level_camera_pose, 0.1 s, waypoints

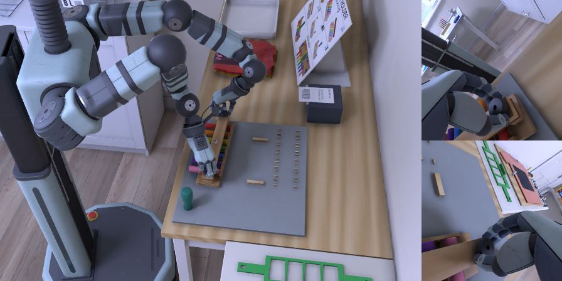R -48 1056 924, 0 100 0, 39 0 -92, 20, tips 12 23 104, 19 56 105, 5 56 105, -9 36 47. L 3 1058 1171, 0 100 -1, 100 0 -6, 20, tips 11 -23 104, 20 -55 105, 5 -56 105, -8 -36 47. Base. Camera 1908, -3 71 70, 100 4 0
R488764481500600500539500408020t500500500i500500500m500500500r500500500 L501764543500600499600500494020t500500500i500500500m500500500r500500500 B500500500

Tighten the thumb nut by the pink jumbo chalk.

R488764481500600500511500401006t501507498i499497500m500497499r501499501 L501764543500600500594500467006t501494499i500503499m500504499r500501501
